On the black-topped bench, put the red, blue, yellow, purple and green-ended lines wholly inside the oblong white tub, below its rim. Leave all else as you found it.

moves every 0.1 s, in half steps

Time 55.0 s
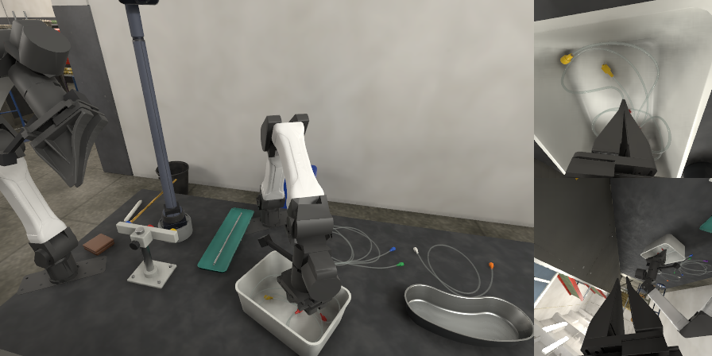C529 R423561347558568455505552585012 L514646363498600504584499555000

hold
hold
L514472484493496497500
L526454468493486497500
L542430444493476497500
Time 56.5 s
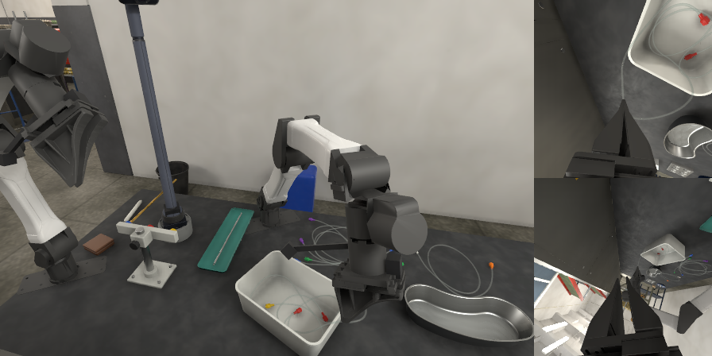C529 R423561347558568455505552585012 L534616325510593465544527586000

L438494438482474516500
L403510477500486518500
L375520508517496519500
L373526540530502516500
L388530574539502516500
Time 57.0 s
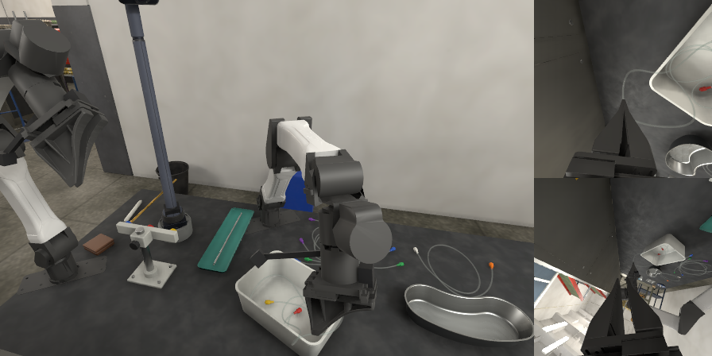C529 R423561347558568455505552585012 L519615321506593464539531587000

L419538603545500512500
L444542624549498510500
L461536639548500507500
L476520641540504503500
L481516630529516500500
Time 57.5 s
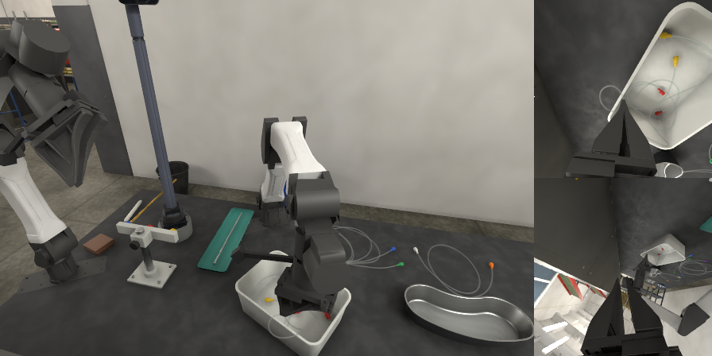C529 R423561347558568455505552585012 L509627341500600493539507592000

L481528621521532499500
L479550611512548497500
L477568597504562497500
L479572574493566497500
L485564550486564498500
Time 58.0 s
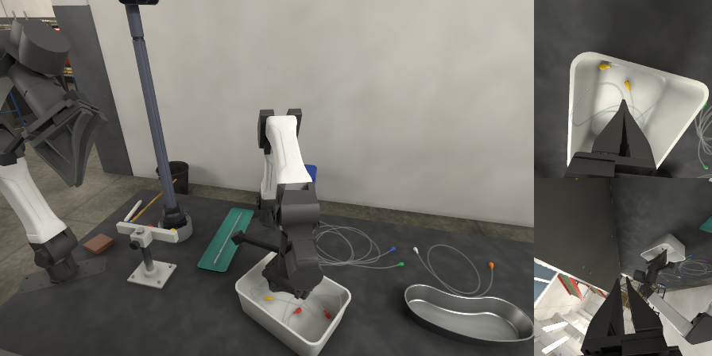C529 R423561347558568455505552585012 L504640365497600509560494579000

L493546525479554497500
L498528504478542496500
L502514492480530495500
L504502486
hold
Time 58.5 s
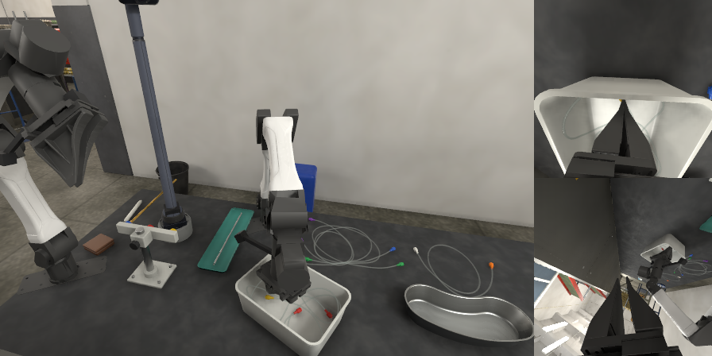C529 R423561347558568455505552585012 L503646368498600505574498567000

hold
hold
hold
L504490497493506497518
hold
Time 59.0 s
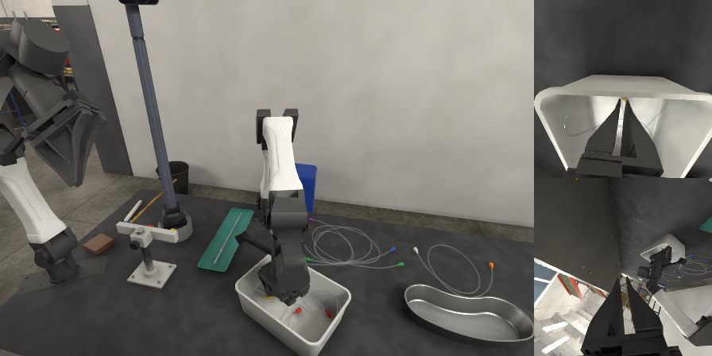C529 R423561347558568455505552585012 L503646367499600504575499566018

hold
hold
hold
hold
L506468496
L510440493
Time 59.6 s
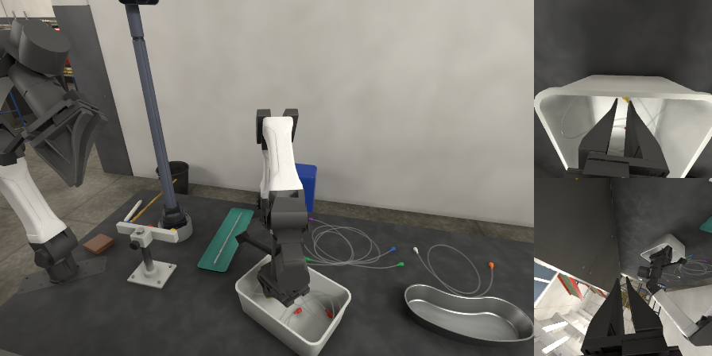C529 R423561347558568455505552585012 L503646367499600504576499565018

L514398489
L522358486
L540340499488510497500
L563348532493516497513
L592398581501528498500
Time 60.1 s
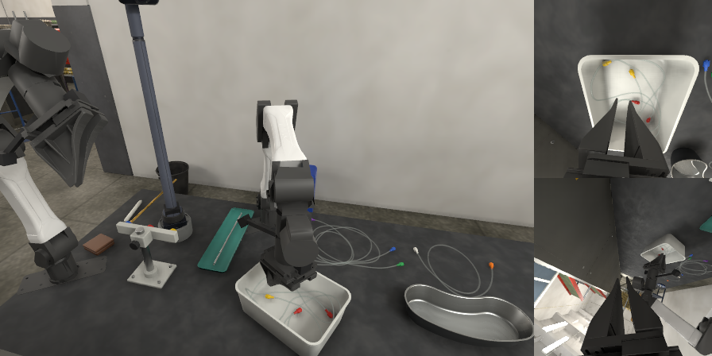C529 R423561347558568455505552585012 L507628362499600496577503564025

L617452619510538498500
L630494638512550499500
L636520648512558499500
L635526645507564499500
L638524633501568498500
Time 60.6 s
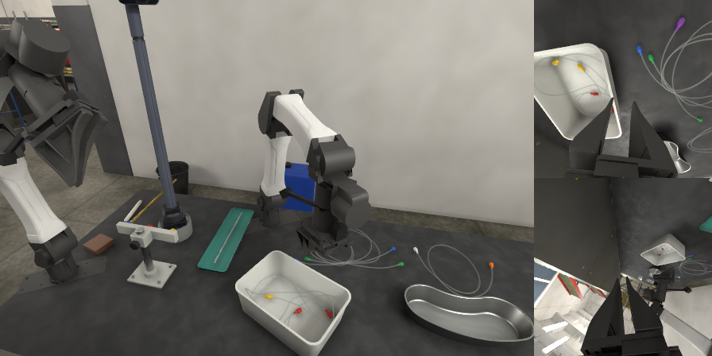C529 R423561347558568455505552585012 L526625381499600501585500553031

L642526622495570497500
L644532612491570496500
L640542603491570496500
L629550592492566494500
L604566566492558494500
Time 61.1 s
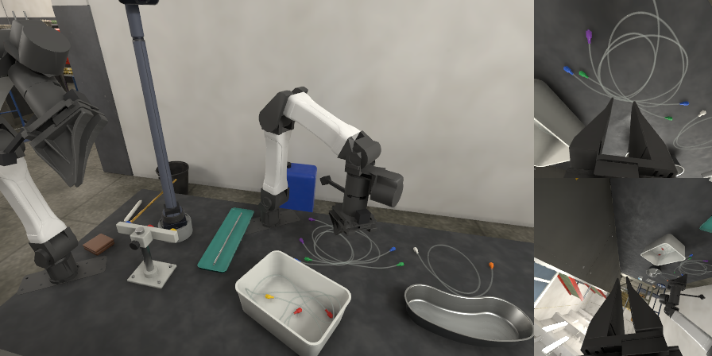C529 R423561347558568455505552585012 L552632407497600503597502526031

L576582540
L548592516495534496500
L530592501497524496500
L520574494
hold
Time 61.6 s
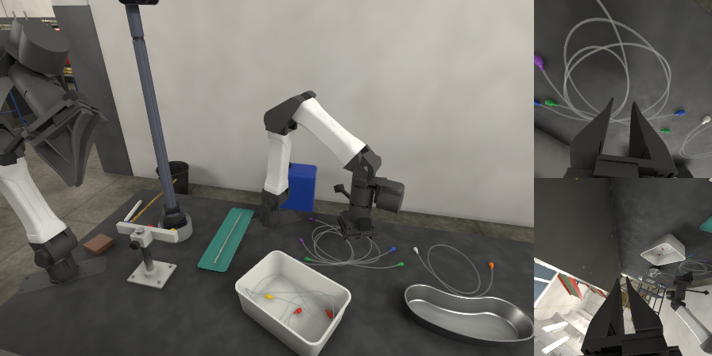C529 R423561347558568455505552585012 L559643414498600502600502509031

hold
hold
L511524501496502498500
L510534507498500499500
L510542511498498499500
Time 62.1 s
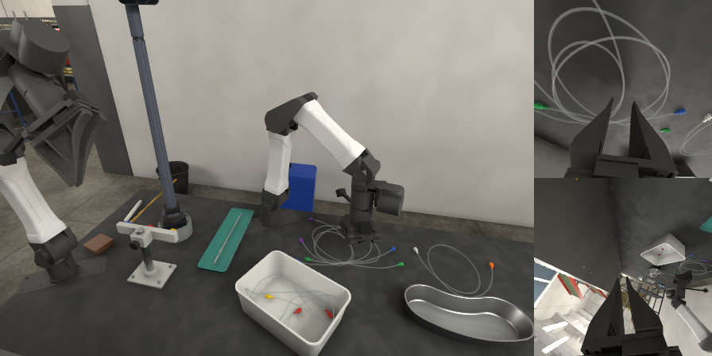C529 R423561347558568455505552585012 L561646412501600500600499507031

L510548511
L510550507
L508548502
hold
L507534499497502501469
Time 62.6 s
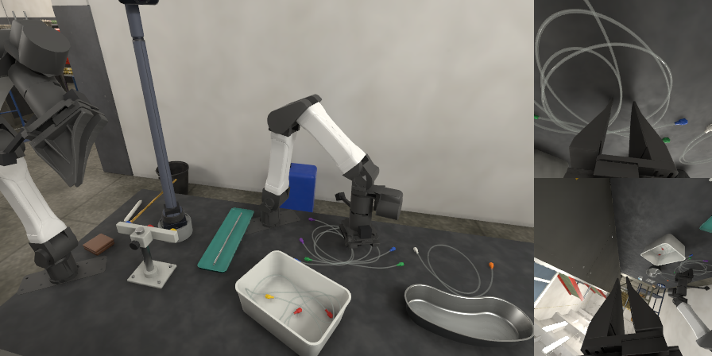C529 R423561347558568455505552585012 L562651414501600500600499509031

hold
hold
hold
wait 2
L525526498
L526518497502504492500
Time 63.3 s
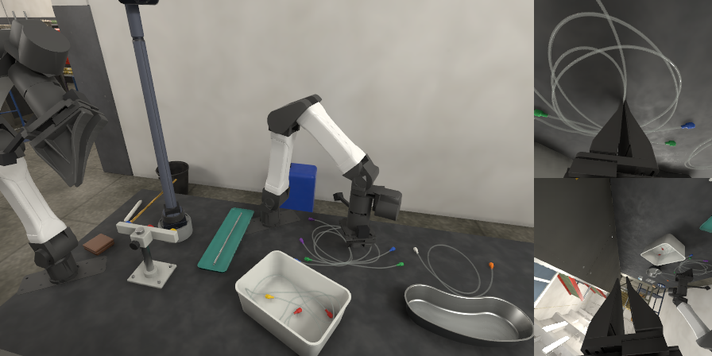C529 R423561347558568455505552585012 L560651414496600499600504509002

L525498494
L524474491
L523442489502506492500
L519408487502508492500
L510376489503508495500
L497354492504510497500
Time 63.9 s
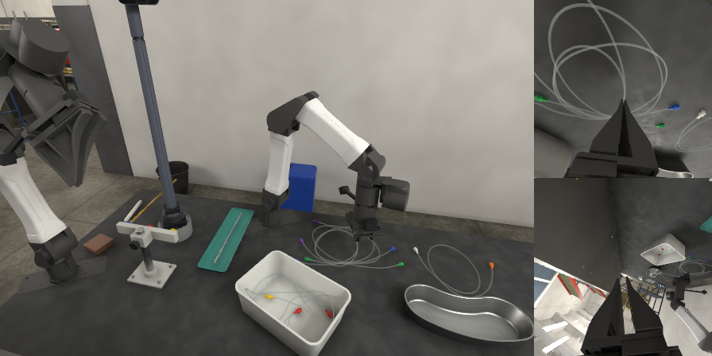C529 R423561347558568455505552585012 L564642411500600498600500508002

L487342494
L481338498504510497500
L478338501497510488500
L477338502489510473500
L477336502481508460500
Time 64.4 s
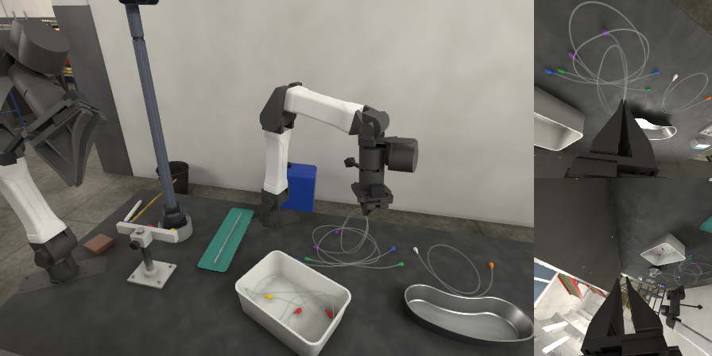C529 R423561347558568455505552585012 L564615406509599492600491503002

L480334500476508453500
L486334496471506449500
L492340494471504449500
L495348497472502452500
L496358500474500457500
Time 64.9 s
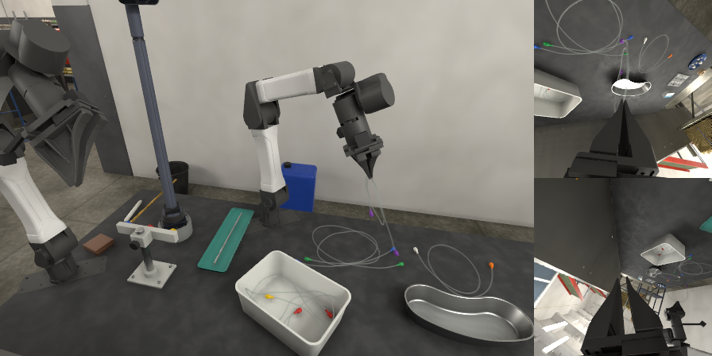C529 R423561347558568455505552585012 L563587403538588473592461502002

L496378503479500464500
L494398504482498472500
L491424505488498479500
L489446508493498486500
hold
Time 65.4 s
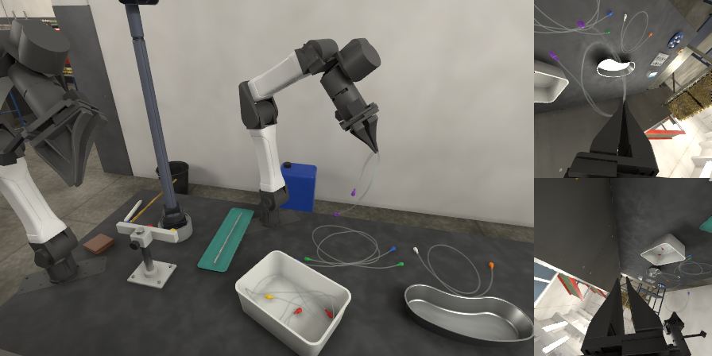C529 R423561347558568455505552585012 L564572402550578463585448505002

hold
L491484514499496497500
hold
hold
hold
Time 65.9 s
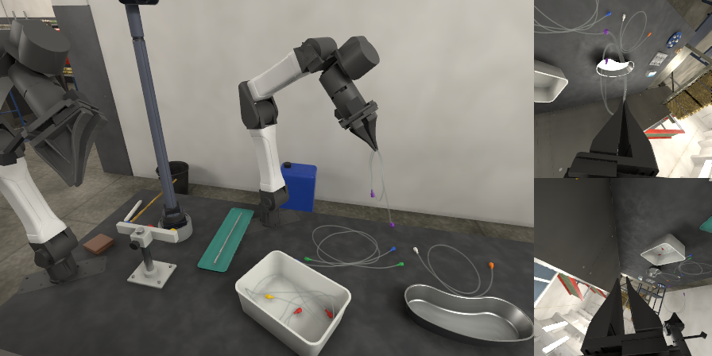C529 R423561347558568455505552585012 L563571402551578464585447505002

hold
hold
hold
hold
hold
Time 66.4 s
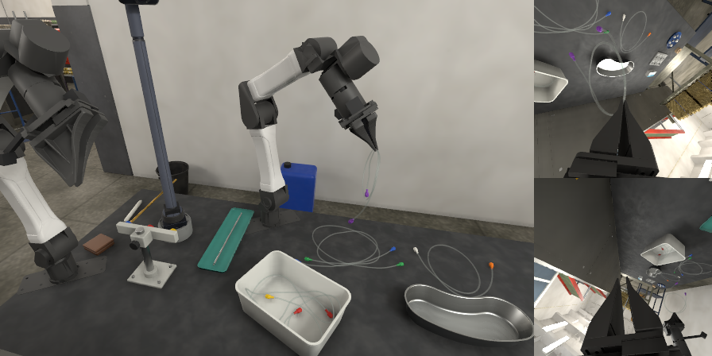C529 R423561347558568455505552585012 L563571402551578464585447505002

hold
hold
hold
hold
hold
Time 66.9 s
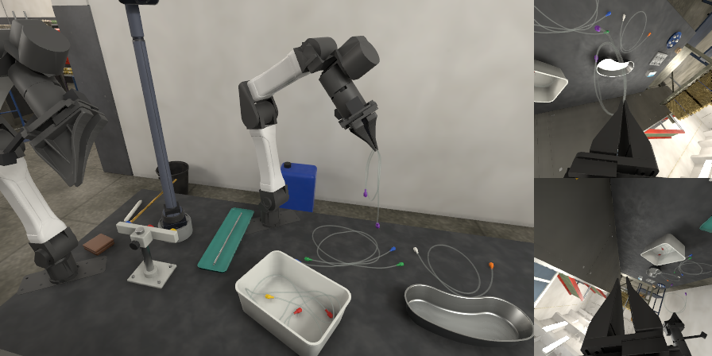C529 R423561347558568455505552585012 L563571402551578464585447505002

hold
hold
hold
hold
hold
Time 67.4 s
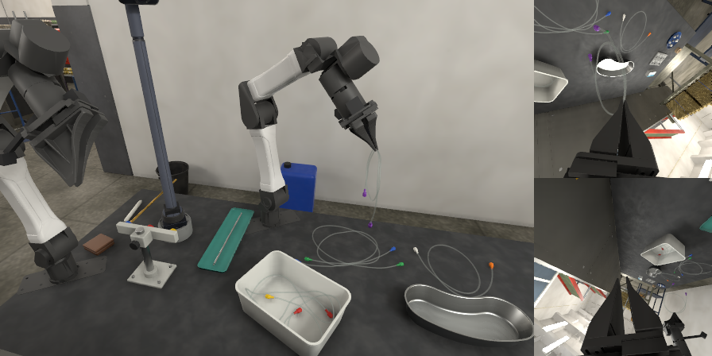C529 R423561347558568455505552585012 L563571402551578464585447505002

hold
hold
hold
hold
hold
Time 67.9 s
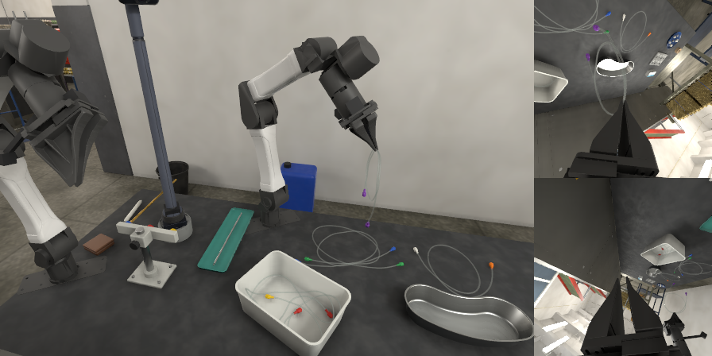C529 R423561347558568455505552585012 L563571402551578464585447505002

hold
hold
hold
hold
hold
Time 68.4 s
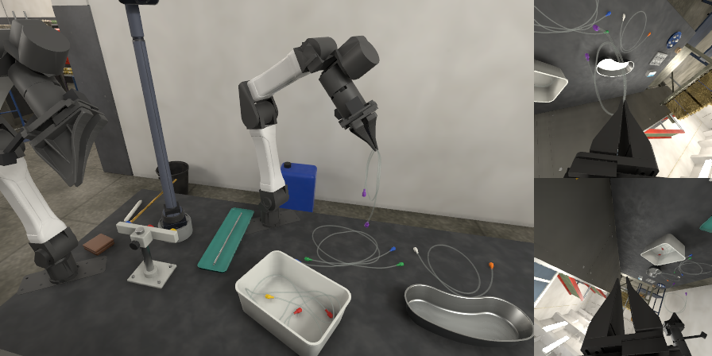C529 R423561347558568455505552585012 L563571402551578464585447505002

L489488506497498496500
L482488500496502498500
L472486489496506498500
L460486477494510499500
L444488463493516501500
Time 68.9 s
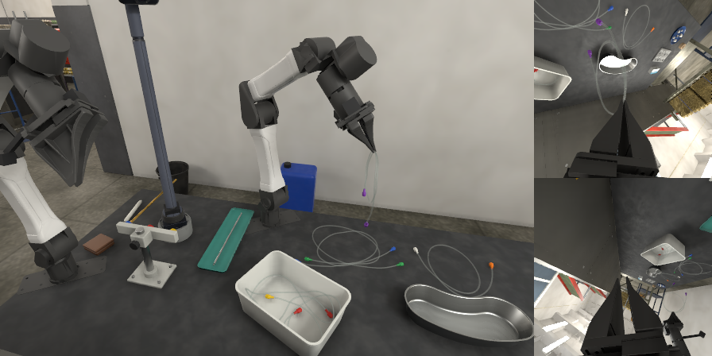C529 R423561347558568455505552585012 L561571399549578461585447501002

L433488451490522502500
L421490437491526505500
L410492423490530507500
L400492407491534509500
L393492390493538510500
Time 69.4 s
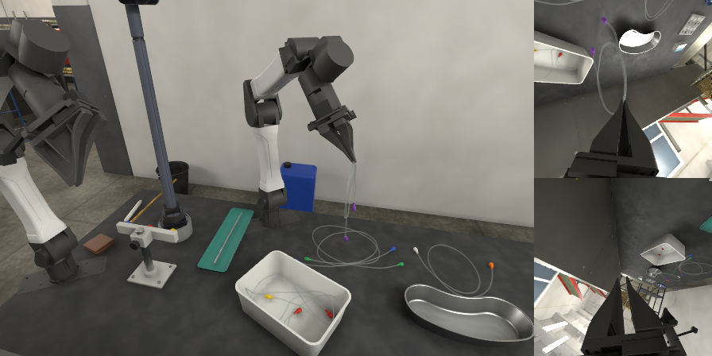C529 R423561347558568455505552585012 L545570384535577447585450484002

L390492380496540509500
L390500376500540509500
L395504385501536507500
L405504396500532504500
L416502410499528502500
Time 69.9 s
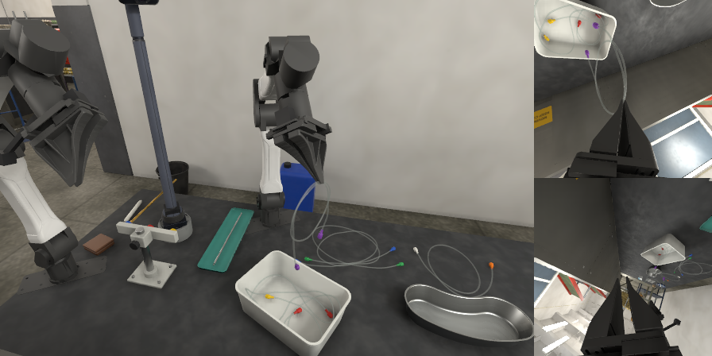C529 R423561347558568455505552585012 L525571362516578440579454460002

L427500420499524502500
L440498430497520501500
L452500442498516499500
L463502456498512499500
L474500466496508498500
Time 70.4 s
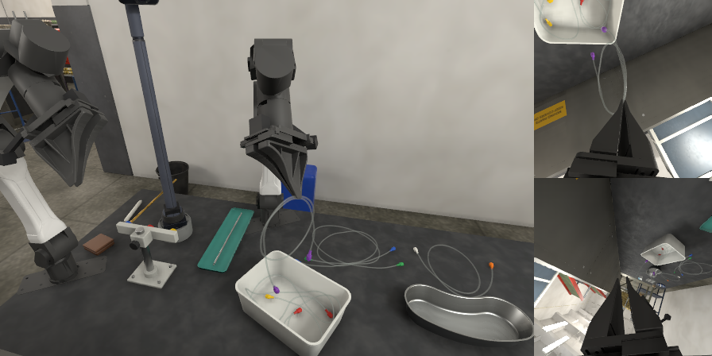C529 R423561347558568455505552585012 L515571352508578439574454451002

hold
L491494481
hold
hold
hold
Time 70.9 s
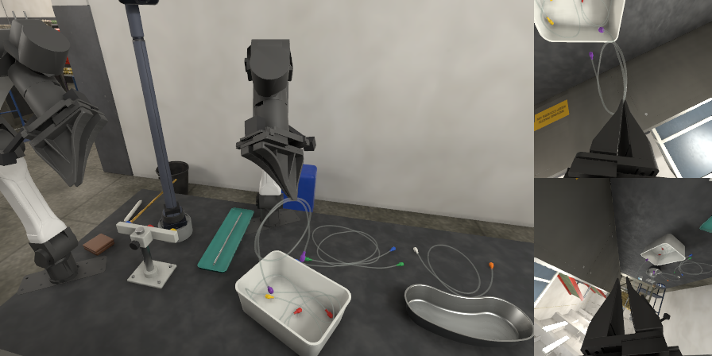C529 R423561347558568455505552585012 L514571351507579439573454449002

hold
hold
hold
hold
hold
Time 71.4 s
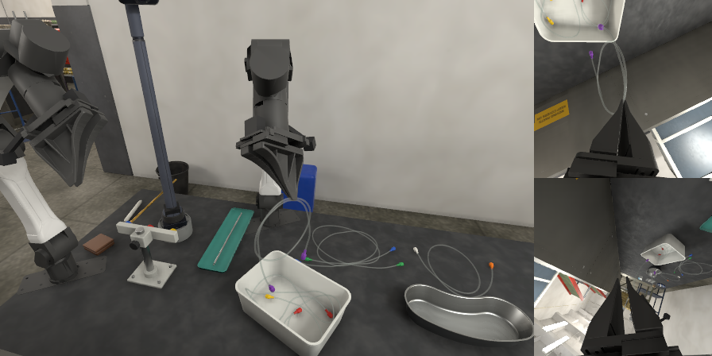C529 R423561347558568455505552585012 L514571351507579439573454449002

hold
L491520500508512493500
L480548519522526486500
L468586545538544480500
L458618571551558475500
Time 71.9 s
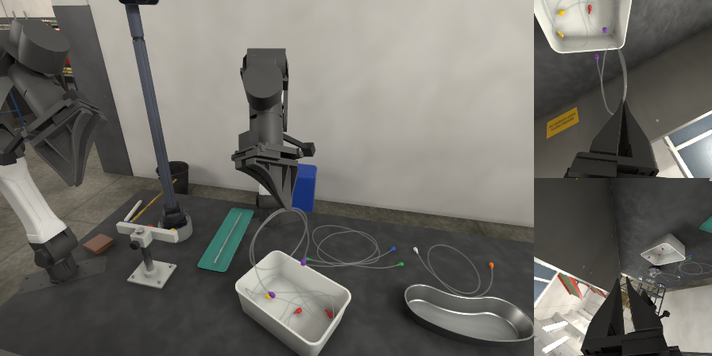C529 R423561347558568455505552585012 L511580353505585447566458438002

L454622589551566475500
L450610592548564483500
L448592573539544492500
L449580547532520502500
L453574524527494508500
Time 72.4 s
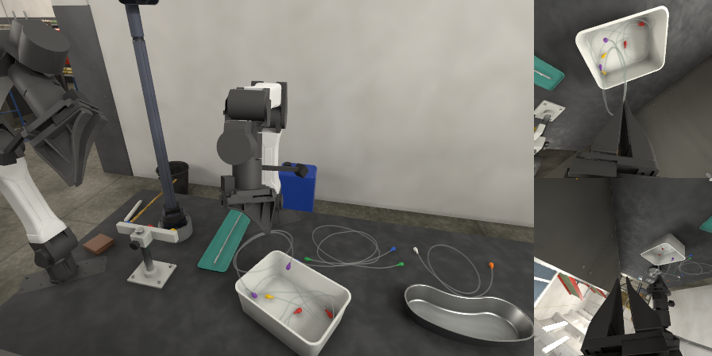C529 R423561347558568455505552585012 L502600366502596473542475413002

L459572507525472514500
L470574493525452514500
L482578483524438516500
L503572475520426514500
L526562468516418514500
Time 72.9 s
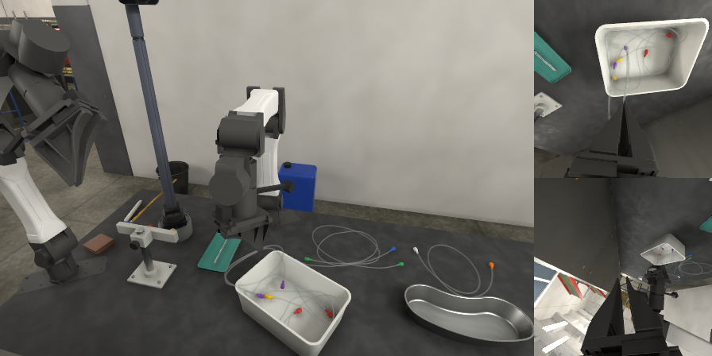C529 R423561347558568455505552585012 L500612366501599489564490423002

L550556464513414510500
L565554460509414509500
L569566462510424507500
L569580466511434505500
L568596468508446506500
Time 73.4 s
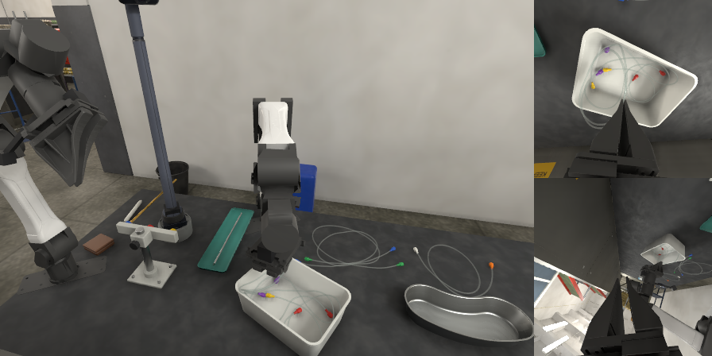C529 R423561347558568455505552585012 L512621362502600499590498456002

L565608469503456504500
L561612473498466504500
L552612483498474504500
L541598484498482504500
L528576482496486503500
